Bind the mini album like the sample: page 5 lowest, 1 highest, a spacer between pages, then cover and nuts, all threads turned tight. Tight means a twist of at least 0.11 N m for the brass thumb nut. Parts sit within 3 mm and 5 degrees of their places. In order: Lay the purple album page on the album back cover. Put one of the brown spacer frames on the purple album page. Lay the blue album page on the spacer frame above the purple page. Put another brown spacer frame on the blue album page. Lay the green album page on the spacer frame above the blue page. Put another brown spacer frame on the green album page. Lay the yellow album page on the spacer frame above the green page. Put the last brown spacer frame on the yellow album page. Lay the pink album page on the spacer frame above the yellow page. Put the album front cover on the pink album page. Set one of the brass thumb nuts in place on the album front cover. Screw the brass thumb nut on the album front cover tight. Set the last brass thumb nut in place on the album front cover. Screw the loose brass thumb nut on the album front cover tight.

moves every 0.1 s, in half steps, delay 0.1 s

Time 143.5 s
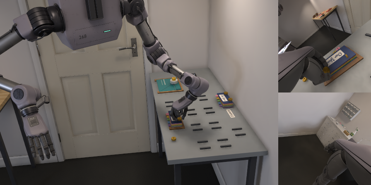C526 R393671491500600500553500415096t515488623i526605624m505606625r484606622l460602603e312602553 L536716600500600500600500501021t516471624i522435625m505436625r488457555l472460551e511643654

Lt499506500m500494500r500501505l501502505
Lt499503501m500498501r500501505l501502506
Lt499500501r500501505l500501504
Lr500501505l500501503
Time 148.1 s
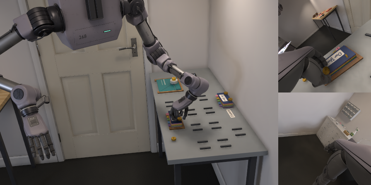C526 R393671491500600500553500415096t515488623i526605624m505606625r484606622l460602603e312602553 L536716600500600500600500501032t515476624i523430626m505430625r489460566l473462559e511643654

L497466492500486500500
L494464478500462500500i500499500m500499500
L487476463500438502500
L482488453500422502500
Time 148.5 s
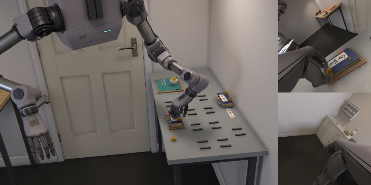C526 R393671491500600500553500415096t515488623i526605624m505606625r484606622l460602603e312602553 L536711598501600500599499512033t515477624i523429626m505429625r489460566l473462560e513640658

L482496451500418500500
L482500449498416500500
L480502450498416500500
L480502450498416500500
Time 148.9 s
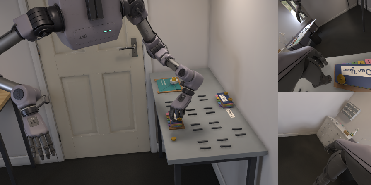C526 R393671491500600500553500415096t515488623i526605624m505606625r484606622l460602603e312602553 L532709589500600501578499563034t515477624i523429626m505429625r489460566l473462560e510638665

L482500449498416500500
L482500449498416498500
L482500449500416498500
L480506450500414498500
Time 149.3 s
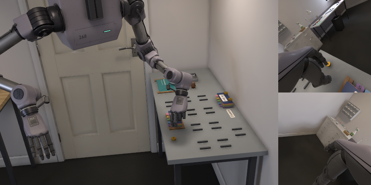C526 R393671491500600500553500415096t515488623i526605624m505606625r484606622l460602603e312602553 L529709579500600500530500595034t515477624i523429626m505429625r489460566l473462560e494642665

L482512451500416498500
L487528459500432498500
L489540467500448498500
L492546481500470498500
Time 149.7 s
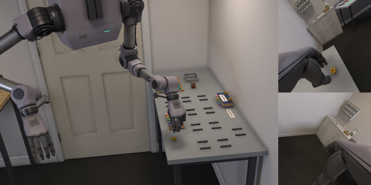C526 R393671491500600500553500415096t515488623i526605624m505606625r484606622l460602603e312602553 L525712569499600500475500597034t515477624i523429626m505429625r489460566l473462560e470647653

L495544492
L498528500
hold
L500502500
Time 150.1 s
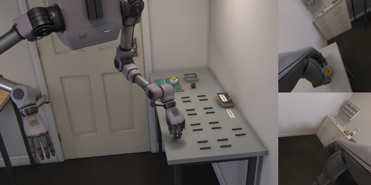C526 R393671491500600500553500415096t515488623i526605624m505606625r484606622l460602603e312602553 L524720567500600500462500593034t515477624i523429626m505429625r489460566l473462560e465647647

hold
hold
L500506500
L500514500
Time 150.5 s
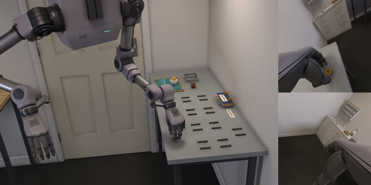C526 R393671491500600500553500415096t515488623i526605624m505606625r484606622l460602603e312602553 L524720567500600500462500593034t515477624i523429626m505429625r489460566l473462560e465647647

L500518500500498500500
L500518502t500498500i500503500m500501500
L498512500500500500500t500494500i499506500m500505500
Lt500491500i499509500m500508500
